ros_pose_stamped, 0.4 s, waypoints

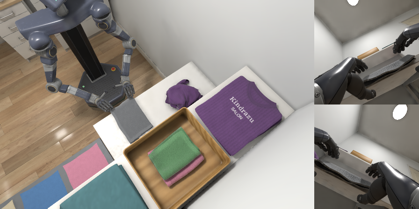R 549 -72 -4, 96 26 -8, 8 1 100, 70, tips 15 5 125, 21 92 126, 4 88 126, -13 89 122, -27 90 109. L 548 75 -6, 96 -26 -9, -9 1 -100, 68, tips 15 -5 125, 21 -89 126, 4 -88 125, -12 -89 122, -28 -90 109. Base. Camera 1130 -85 1286, -30 21 -93, 58 81 0
right_pose: {position: {x: 0.5494, y: -0.0724, z: -0.0043}, orientation: {x: 0.452, y: 0.581, z: 0.541, w: 0.407}}
right_gripper: {position: 0.0702}
right_thumb: {thumb_x: 0.0152, thumb_y: 0.0047, thumb_z: 0.1248}
right_index: {index_x: 0.0208, index_y: 0.0917, index_z: 0.1261}
right_middle: {middle_x: 0.0044, middle_y: 0.0882, middle_z: 0.1256}
right_ring: {ring_x: -0.0125, ring_y: 0.0887, ring_z: 0.1218}
right_little: {little_x: -0.0272, little_y: 0.0900, little_z: 0.1085}
left_pose: {position: {x: 0.5479, y: 0.0749, z: -0.0056}, orientation: {x: -0.454, y: 0.583, z: -0.538, w: 0.406}}
left_gripper: {position: 0.0683}
left_thumb: {thumb_x: 0.0150, thumb_y: -0.0052, thumb_z: 0.1248}
left_index: {index_x: 0.0208, index_y: -0.0889, index_z: 0.1258}
left_middle: {middle_x: 0.0040, middle_y: -0.0881, middle_z: 0.1254}
left_ring: {ring_x: -0.0124, ring_y: -0.0889, ring_z: 0.1216}
left_little: {little_x: -0.0277, little_y: -0.0904, little_z: 0.1087}
base: {forward: 0.0000, left: 0.0000, turn_left: 0.000}

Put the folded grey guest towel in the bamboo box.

right_pose: {position: {x: 0.5596, y: -0.0690, z: -0.0018}, orientation: {x: 0.452, y: 0.580, z: 0.541, w: 0.407}}
right_gripper: {position: 0.0612}
right_thumb: {thumb_x: 0.0152, thumb_y: 0.0088, thumb_z: 0.1248}
right_index: {index_x: 0.0208, index_y: 0.0871, index_z: 0.1260}
right_middle: {middle_x: 0.0044, middle_y: 0.0821, middle_z: 0.1256}
right_ring: {ring_x: -0.0125, ring_y: 0.0825, ring_z: 0.1218}
right_little: {little_x: -0.0272, little_y: 0.0848, little_z: 0.1087}
left_pose: {position: {x: 0.5576, y: 0.0707, z: -0.0030}, orientation: {x: -0.454, y: 0.583, z: -0.537, w: 0.407}}
left_gripper: {position: 0.0607}
left_thumb: {thumb_x: 0.0150, thumb_y: -0.0093, thumb_z: 0.1248}
left_index: {index_x: 0.0208, index_y: -0.0847, index_z: 0.1258}
left_middle: {middle_x: 0.0040, middle_y: -0.0826, middle_z: 0.1254}
left_ring: {ring_x: -0.0124, ring_y: -0.0827, ring_z: 0.1217}
left_little: {little_x: -0.0277, little_y: -0.0846, little_z: 0.1089}
base: {forward: 0.0001, left: 0.0000, turn_left: 0.000}
